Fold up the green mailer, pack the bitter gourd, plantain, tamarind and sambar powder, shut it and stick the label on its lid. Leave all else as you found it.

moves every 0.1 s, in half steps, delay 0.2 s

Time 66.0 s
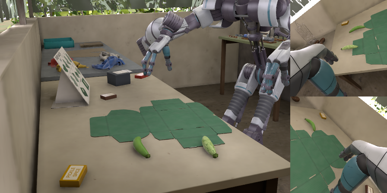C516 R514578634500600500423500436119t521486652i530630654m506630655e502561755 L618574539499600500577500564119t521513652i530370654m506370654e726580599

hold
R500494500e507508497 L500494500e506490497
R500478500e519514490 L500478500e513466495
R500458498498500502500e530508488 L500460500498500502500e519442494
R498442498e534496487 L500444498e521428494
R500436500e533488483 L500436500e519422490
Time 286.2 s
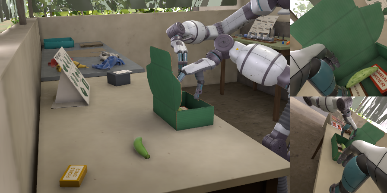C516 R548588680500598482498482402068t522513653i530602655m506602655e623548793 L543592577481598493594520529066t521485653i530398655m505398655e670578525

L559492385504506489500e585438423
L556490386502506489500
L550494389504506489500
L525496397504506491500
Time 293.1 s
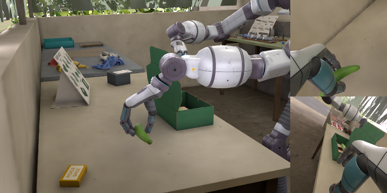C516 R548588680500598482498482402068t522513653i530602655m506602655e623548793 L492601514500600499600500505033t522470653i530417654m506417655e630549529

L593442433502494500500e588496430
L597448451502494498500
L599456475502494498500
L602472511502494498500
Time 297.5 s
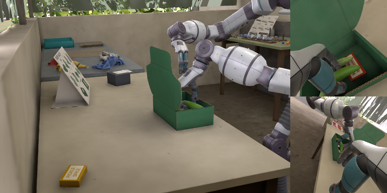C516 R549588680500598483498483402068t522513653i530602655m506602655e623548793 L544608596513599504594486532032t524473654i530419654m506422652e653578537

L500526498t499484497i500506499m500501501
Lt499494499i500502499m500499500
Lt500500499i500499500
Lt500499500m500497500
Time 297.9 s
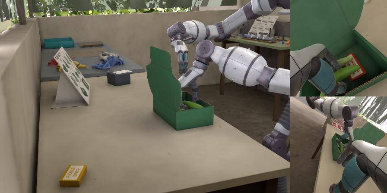C516 R548588680500598483498483402068t522513653i530602655m506602655e623548793 L544608596512599504594487533032t524474654i530420654m506424652e653578537

Lt500498500i500497501
Lt499497499m500493502
Lt499498499i500496500m500490503
Lt497500499i500492500m500481505
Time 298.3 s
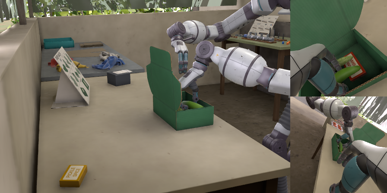C516 R548588680500598483498483402068t522513653i530602655m506602655e623548793 L544609596513599504594486533036t526479654i530418654m506427649e654578537

Lt496500499i500491500m500477506
Lt495499499i500490501m500474506
Lt498498500m500474506
Li500498500m500495501
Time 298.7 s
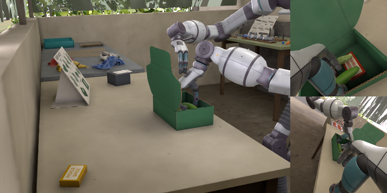C516 R548588680500598483498483402068t522513653i530602655m506602655e623548793 L544610596514599504593486533046t523479653i530411654m506414652e653578537

Lm500503500
Lt500497500m500506500
Lm500505499
hold
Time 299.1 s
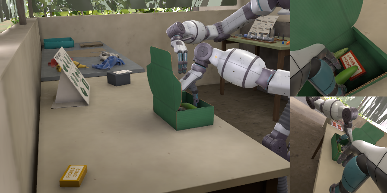C516 R548588680500598483498483402068t522513653i530602655m506602655e623548793 L544611596516599505593483532052t521478653i530407654m506404655e653579538

hold
hold
hold
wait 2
L500502498t500498499
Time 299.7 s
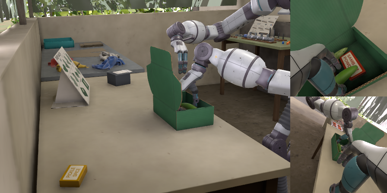C516 R548588680500598483498483402068t522513653i530602655m506602655e623548793 L544611596516599506593483532050t521477653i530407654m506407654e653579538

hold
hold
L500502500t499498500
hold
Lt500501500i500501500m500501500
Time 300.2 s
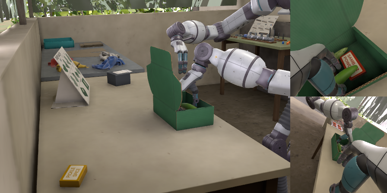C516 R548588680500598483498483402068t522513653i530602655m506602655e623548793 L544611596516599506593483532049t522476653i530407654m506407654e654579537

L502502500498496502500t500501500i500504500m500504500
L502504502497490505500
L503504504497488507500i500504500m500504500
L503506506498486509500i500504500m500504500
L505506505496486509500i500504500m500504500
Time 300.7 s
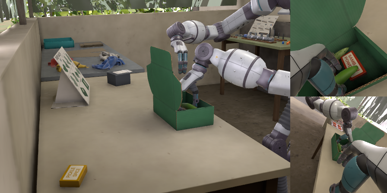C516 R548588680500598483498483402068t522513653i530602655m506602655e623548793 L544611596514599505592485536046t521477653i530411654m506411654e654579538

L505506505495488507500i500504500m500504500
L503504504i500504500m500504500
L501504504498498502500i500504500m500504500
Li500504500m500504500
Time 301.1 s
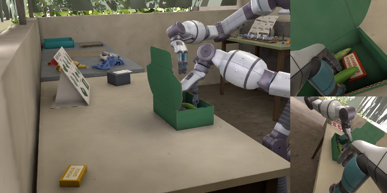C516 R548588680500598483498483402068t522513653i530602655m506602655e623548793 L544612596508600504589491545041t520476653i530415654m506415654e655581540

Li500504500m500504500
L502502500i500504500m500504500
Li500504500m500504500
Li500504500m500504500
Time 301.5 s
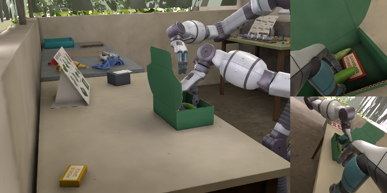C516 R548588680500598483498483402068t522513653i530602655m506602655e623548793 L544612597508600504589491545035t520476653i530420654m506420654e656582540

Li500504500m500504500
Li500504500m500504500
Li500504500m500504500
L500498502496500501500i500505500m500504500
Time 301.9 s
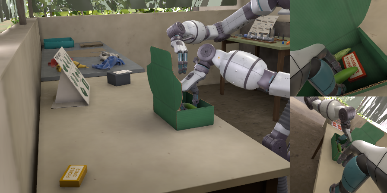C516 R548588680500598483498483402068t522513653i530602655m506602655e623548793 L544612597508600504589491545031t521476653i530425654m506425654e656582540

L498492502492500500500i500505500m500504500
L499486504489500498500t500496500i500501500m500499500
L497482505489500496500t501488499i500503498m500501499
L495484505489504496500t501481497i499506497m500502498
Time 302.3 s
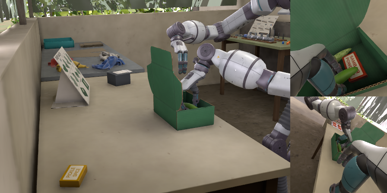C516 R548588680500598483498483402068t522513653i530602655m506602655e623548793 L544611597509600500589492545028t521478653i530429655m506429655e655581541

L491488506489512496500t502480497i499510496m500506498
L487490507489520496500m500506497
L487492507491522498500t501482496i500513496m500508497
L487492505491522498500t501482496e483480487
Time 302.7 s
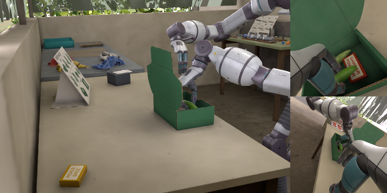C516 R548588680500598483498483402068t522513653i530602655m506602655e623548793 L543608598511599492591493541024t521472653i529429654m506428654e650579542

L489494504491520498500e481478487
L491494504493516497500
L494498503
hold
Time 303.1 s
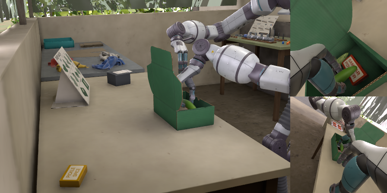C516 R548588680500598483498483402068t522513653i530602655m506602655e623548793 L540607598511598484596494527023t522473653i530430654m505429654e646575540

hold
hold
hold
L498504498504500501500
L493508495507498503500
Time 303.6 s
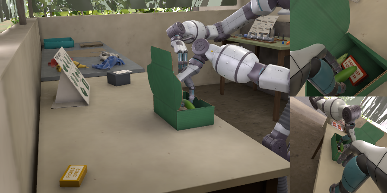C516 R548588680500598483498483402068t522513653i530602655m506602655e623548793 L540607598511598483597493525023t522473653i530430654m505429654e645574539

L491512494509498502500
L491512494507498503500t500481496i499511496
L491512494507498503500
L491510494507500505500
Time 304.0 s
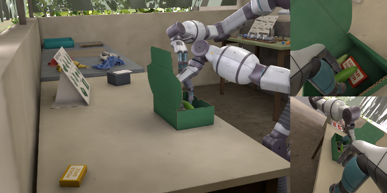C516 R548588680500598483498483402068t522513653i530602655m506602655e623548793 L539608598510599487596493526023t522473653i530429655m505430654e646575539

L495508495507500503500
hold
hold
Lt498481496i500512496m501505499
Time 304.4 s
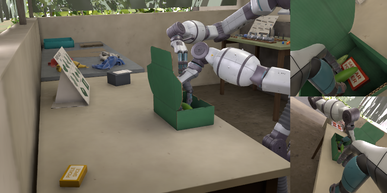C516 R548588680500598483498483402068t522513653i530602655m506602655e623548793 L537610597509599491596494526023t522473653i529429655m505430653e648576539

Lt499485497i500509497m501504499
Lt500495499i500503499m500501499
Lt501500500i500499500m499500499
Lt501501500
